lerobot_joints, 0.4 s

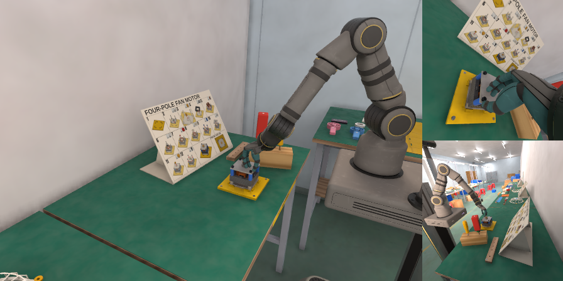R joints -29 22 3 127 -75 36 125, 431 117 104, 1 -4 -100, 87 -50 2, 20, tips 12 23 104, 20 56 105, 5 55 105. Torso joints 589. Base. Camera 139 938 577, 44 -80 -40, -87 -49 1
{"j1.pos": -28.8, "j2.pos": 22.1, "j3.pos": 2.6, "j4.pos": 127.1, "j5.pos": -74.6, "j6.pos": 36.0, "j7.pos": 125.2, "grip.pos": 24, "thumb_x.pos": 12.5, "thumb_y.pos": 23.3, "thumb_z.pos": 104.1, "index_x.pos": 20.3, "index_y.pos": 56.0, "index_z.pos": 105.5, "middle_x.pos": 5.3, "middle_y.pos": 55.0, "middle_z.pos": 104.9, "t1.pos": 589.1, "forward.pos": 0.0, "left.pos": 0.0, "turn_left.pos": 0.0}

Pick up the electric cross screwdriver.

{"j1.pos": -27.7, "j2.pos": 17.4, "j3.pos": 3.9, "j4.pos": 127.2, "j5.pos": -68.8, "j6.pos": 37.7, "j7.pos": 118.1, "grip.pos": 25, "thumb_x.pos": 12.6, "thumb_y.pos": 23.0, "thumb_z.pos": 104.1, "index_x.pos": 19.6, "index_y.pos": 56.0, "index_z.pos": 104.7, "middle_x.pos": 5.3, "middle_y.pos": 55.1, "middle_z.pos": 104.8, "t1.pos": 589.1, "forward.pos": -0.1, "left.pos": -0.1, "turn_left.pos": 0.0}
